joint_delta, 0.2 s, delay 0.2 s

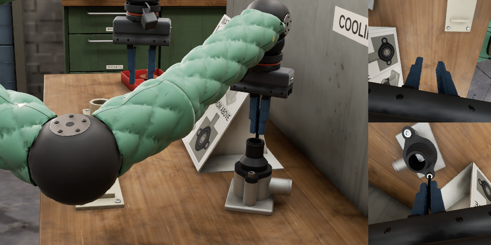R joints 80 54 -68 99 85 -104 -9, 805 -354 133, 0 0 -100, -79 61 0, 6. L joints 102 8 -87 103 -78 92 -10, 598 -220 203, 0 0 -100, -96 26 0, 26. Torso joints 582. Base. Camera 367 -1386 543, 25 90 -34, 97 -26 4

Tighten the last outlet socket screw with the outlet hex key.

R494500505502495499625494
